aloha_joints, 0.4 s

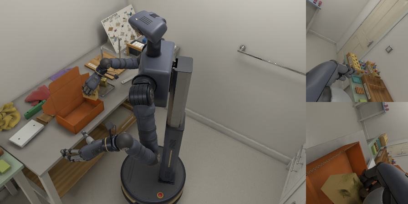R joints 18 32 -35 124 40 -70 -41, 465 -86 153, 48 -7 -88, 15 99 0, 29, tips 15 26 124, 20 69 125, 4 69 125, -13 69 122, -28 65 109. L joints -15 20 83 140 73 -81 70, 311 491 413, 87 -42 -25, -41 -91 7, 96, tips 15 12 123, 21 -106 124, 4 -106 125, -13 -107 122, -28 -104 102. Torso joints 799. Base. Camera -74 1093 1312, 7 -71 -70, -99 -14 4
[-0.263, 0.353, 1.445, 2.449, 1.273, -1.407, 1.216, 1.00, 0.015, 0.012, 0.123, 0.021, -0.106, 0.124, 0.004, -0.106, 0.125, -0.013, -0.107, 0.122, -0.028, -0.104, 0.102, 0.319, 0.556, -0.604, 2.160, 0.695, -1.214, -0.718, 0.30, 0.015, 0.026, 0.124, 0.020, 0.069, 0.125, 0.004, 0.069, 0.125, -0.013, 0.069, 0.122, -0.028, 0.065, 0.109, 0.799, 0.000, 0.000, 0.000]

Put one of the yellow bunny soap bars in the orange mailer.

[-0.263, 0.352, 1.446, 2.451, 1.274, -1.408, 1.216, 1.00, 0.015, 0.012, 0.123, 0.021, -0.106, 0.124, 0.004, -0.106, 0.125, -0.013, -0.107, 0.122, -0.028, -0.104, 0.102, 0.288, 0.387, -0.674, 2.133, 0.330, -1.298, -0.472, 0.14, 0.014, 0.046, 0.118, 0.020, 0.057, 0.122, 0.004, 0.063, 0.123, -0.012, 0.066, 0.121, -0.028, 0.065, 0.109, 0.799, 0.000, 0.000, 0.000]
